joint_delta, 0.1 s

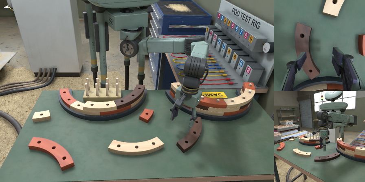R joints -43 101 81 88 78 99 19, 772 -22 57, -1 -1 -100, -91 -41 1, 67. Torso joints 588. Base. Camera 1244 -490 636, -72 38 -58, 44 90 4

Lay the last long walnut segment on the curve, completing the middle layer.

R503492521432520492510500 B500500500
